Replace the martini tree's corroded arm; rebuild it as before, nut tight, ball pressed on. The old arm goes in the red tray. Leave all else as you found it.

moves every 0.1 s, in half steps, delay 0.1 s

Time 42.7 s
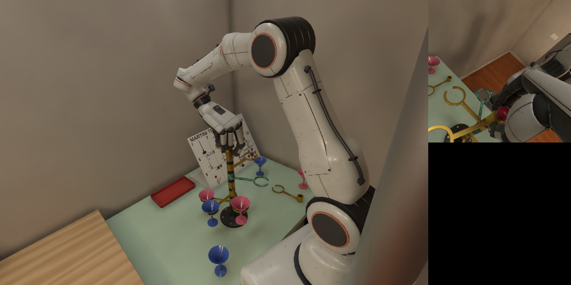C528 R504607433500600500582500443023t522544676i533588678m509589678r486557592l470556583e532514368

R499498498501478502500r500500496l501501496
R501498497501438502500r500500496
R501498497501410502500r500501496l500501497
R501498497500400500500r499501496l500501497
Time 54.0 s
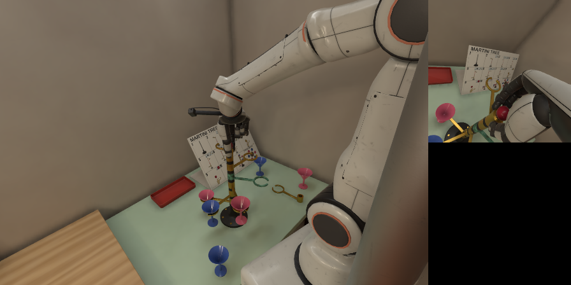C528 R504607432500600499504501600023t522545676i533589677m509589678r486561580l469559573e565503323

R504498498502466504500
R504498498502468504500
R504498498499468503500
R504498498498468501500
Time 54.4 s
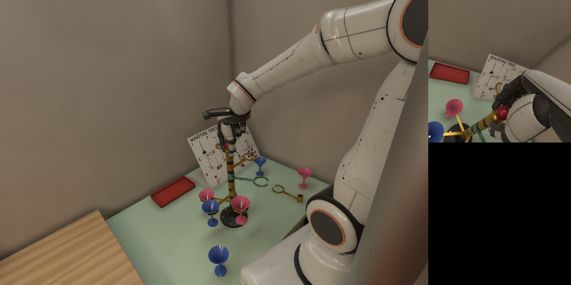C528 R505607432500600500473500596023t522545676i534590677m509589678r486561579l469559573e566503319

R504498498500468500500
R504498498501468502500
R504498498499468503500
R504498498499468503500
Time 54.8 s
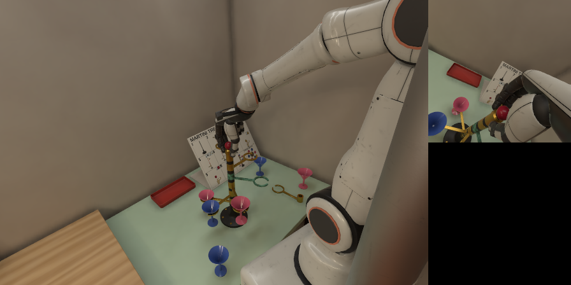C528 R504607432500600501450500586023t522545676i534590677m509589678r486561579l469559573e565503319

R504500498498470501500
R504498498498468501500
R504500498496462502500
R502500499496454502500
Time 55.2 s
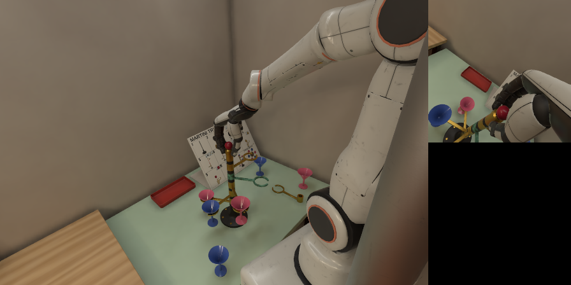C528 R504607432500600501430499572023t522545676i534590677m509589679r486561579l469559573e562503322

R502498499499450503500t499515496i499491498m499489495
R502498499499448503500
R502498499498438501500
R503500501497426499500
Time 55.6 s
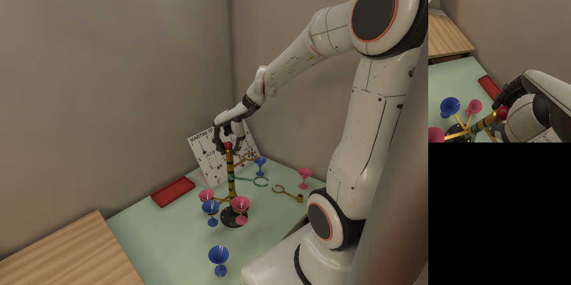C528 R504607432499600501409498541023t521545676i534589677m508589678r486561579l469559573e559502331

R503500501496416500500
R503498501496408500500
R503500501497404499500
R503500501497402499500
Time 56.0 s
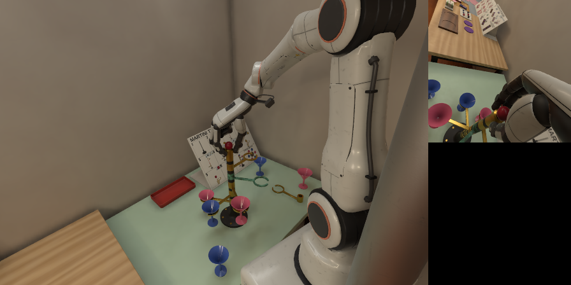C528 R504607432499600502402499481023t520545676i534588677m508589678r486561579l469559573e555504349

R503498501496420500500
R501500502495462498500t502516495i498494498
R502500499496490497500
hold
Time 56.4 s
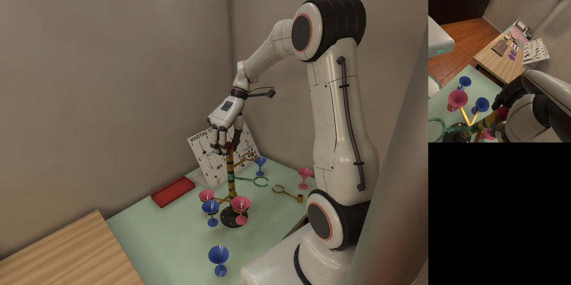C528 R504607433498600501426499433023t520545676i534588677m508589678r486561579l469559573e551508364

Rt502514496m500491496
R502498499t501508498i500497499m500495498
Rt500501500i500499500m500499500
Rt500499500i500501500m500501500
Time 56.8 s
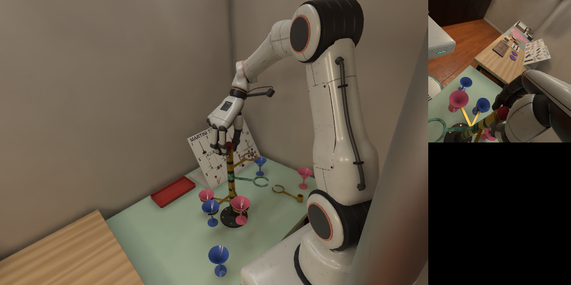C528 R504607433499600500426499433024t521544676i533589677m508589678r486561579l469559573e550509365

Rt500498500i500501500m500501500
Rt500498500i500502500m500502500
Rt500498500i500503500m500502500
Rt500494500i500508500m500508500r500499502l500499502
Rt501494500i500506500r500497509l500499505
Rt501495500m501505499r500499507l500498504
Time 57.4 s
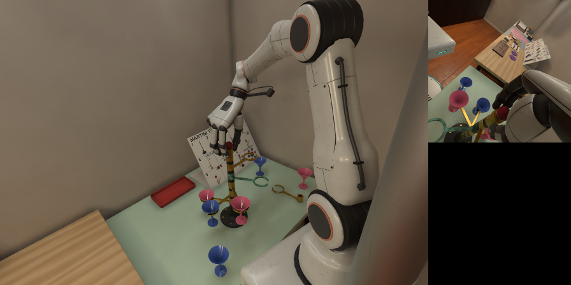C528 R505607433499600500426499433032t520540676i533594678m508594678r486561580l469559573e550509365

Rm501501500r500499504l501498507
R501498497500518500500r500497505l501498506
R501498497500558500500r500497505l500500504
R503498496501588502500l501500502
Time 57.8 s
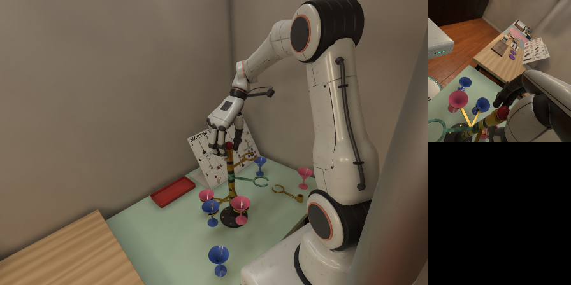C528 R504607433500600500423499437041t521536676i533598678m509599678r486558588l469556581e551508364

R504496496501598502500r500500502l501500502
R503496496503596501500r500501502
R501496497503590501500r500501502l500499502
R503496496504582503500
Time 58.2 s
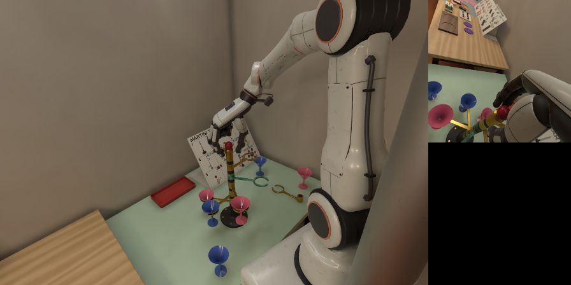C528 R505607433500600498400500500042t521535676i533598678m509599678r486556593l470556584e556503346

R503498496505570502500
R501498497504560500500
R499498498504552498500
R500498500504548498500l501500500
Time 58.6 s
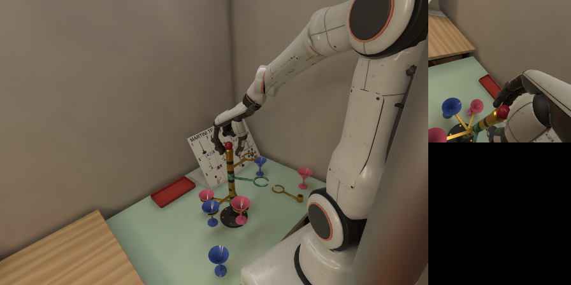C528 R505607432499600498414500552042t521535676i533598678m509599678r486557594l469555585e560502329

R500496500503542501500
R500496500503536501500
R502498499502532499500
R499498498502532499500
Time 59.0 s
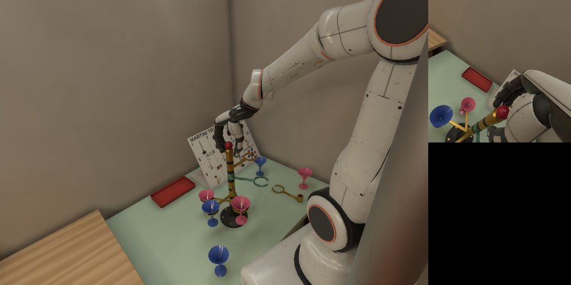C528 R505607432498600499436500577042t521535676i533598678m509599678r486557594l470555585e562503321

R499498498502532499500
R499498498502532499500
R500500500502532499500
R500500500499532498500
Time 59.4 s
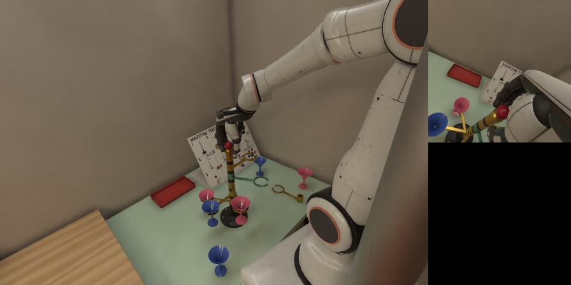C528 R505607432498600499457500590042t521535676i533598678m509599678r486557594l470555585e565503319

R500498500499532498500
R500498500501532497500
R500498500502532499500
R500500500500538500500
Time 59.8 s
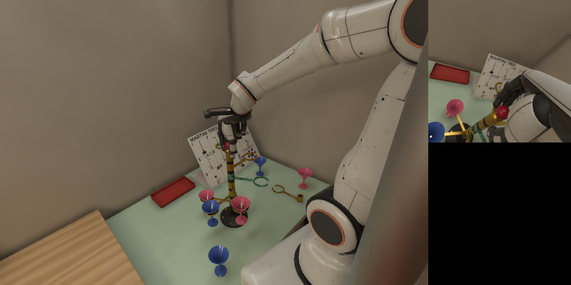C528 R505607432499600500480500598042t521535676i533598678m509599678r486557594l470555585e566503319

R500500500499550498500
R498500501499560498500
R498500501499568498500
R498500501498580496500
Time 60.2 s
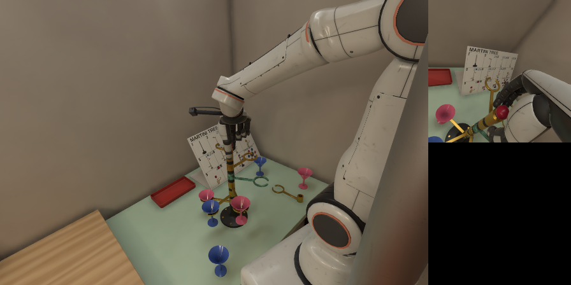C528 R505607432498600500517500599042t521535676i533598678m509599678r486557594l470555585e565502324

R499502503498592496500
R499502503497596499500
R500504500497600499500
R500504500495598498500
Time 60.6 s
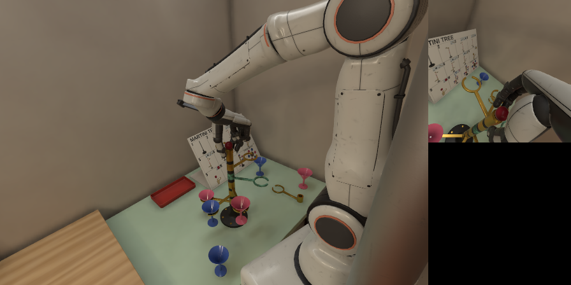C528 R504606433498600502574500567042t521535676i533598678m509599678r486557594l470555585e552502339

R500504500495598498500
R502502499496598500500
R502502499496600500500
R502502499496598500500
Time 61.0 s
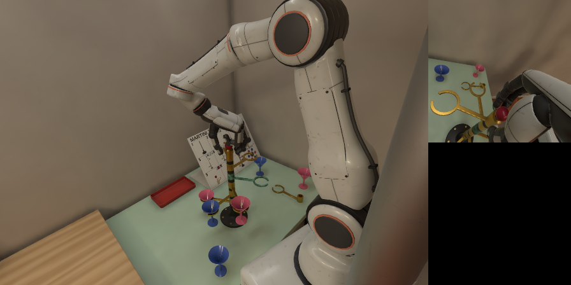C528 R504607432499600502600501499042t521535676i533598678m509599678r486557594l470555585e537508355

R502504499496584502500
R502502499496548502500
hold
hold
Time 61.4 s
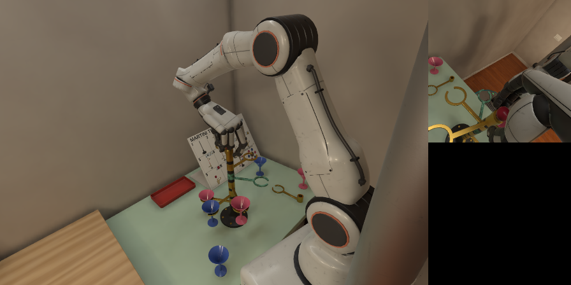C528 R504607433500600501583501444042t521535676i533598678m509599678r486557594l470555585e533513367

R501500497499500503500
R502500499
Rt500502501i500498501m500496500
Rt500508501i500492501m500490500
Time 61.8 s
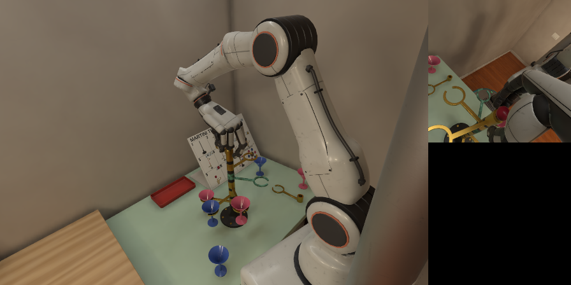C528 R504607433499600500582501443042t521535676i533598678m509599678r486557594l470555585e533514367

Rt500511500i500489500m500487500
Rt500513500i500487500m500488500
Rt500503499i500497499m500499499
Rt501509497i499497498m499497497r500501497l500501497
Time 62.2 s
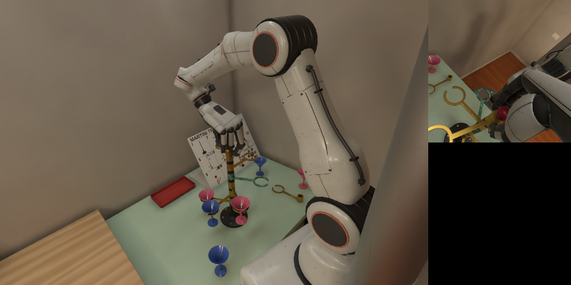C528 R504607433499600500582501443024t521543677i534589679m509588679r486557594l470555585e533513367

Rt502516495i499495497m499494496r500500496l501500496
Rt502517495i499493498m499493497r500500496l501501496
R503496496500488500500t501511497i499495499m500495498r500500496l501501496
R503496496500450500500r500500496l501501496
